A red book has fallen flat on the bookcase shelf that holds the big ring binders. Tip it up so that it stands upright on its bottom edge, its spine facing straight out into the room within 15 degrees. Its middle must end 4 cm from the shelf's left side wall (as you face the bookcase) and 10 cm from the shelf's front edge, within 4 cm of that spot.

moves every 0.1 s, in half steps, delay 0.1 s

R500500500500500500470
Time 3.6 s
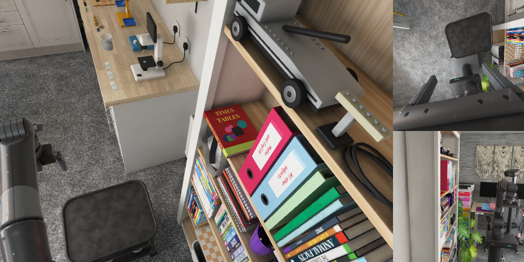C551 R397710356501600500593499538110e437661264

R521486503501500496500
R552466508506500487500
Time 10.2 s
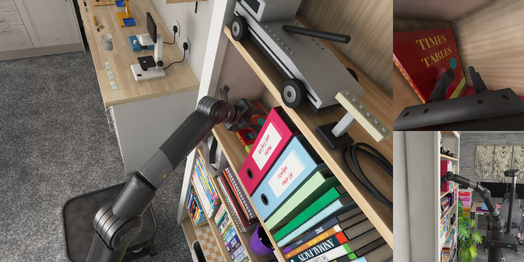C551 R575665396580550534546413520050e469677306

R500510498
R500512498
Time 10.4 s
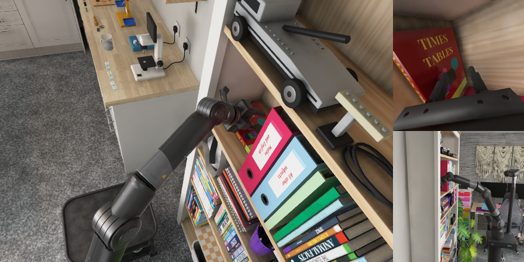C551 R575666396580549534545413520050e468677306

R500500500
hold
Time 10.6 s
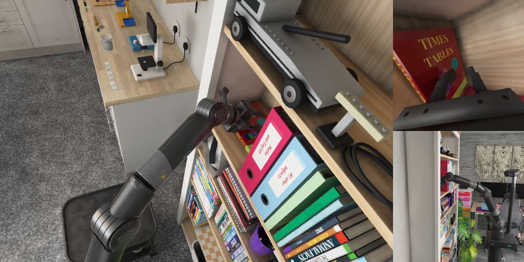C551 R575666396580549535545413519049e468676306

hold
hold
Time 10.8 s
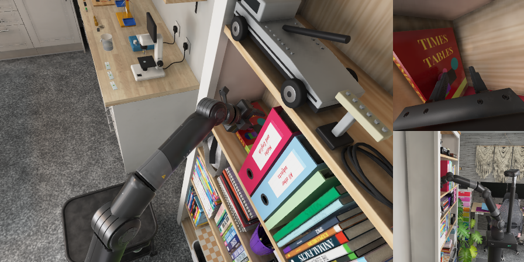C551 R575666396580550534545413520050e468677306

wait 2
R500504498
R495508497
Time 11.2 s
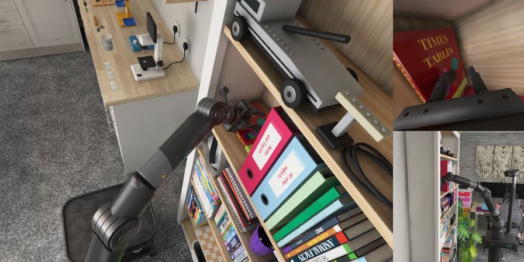C551 R575666396580549534545413520049e468677306

R482508490
R467508485
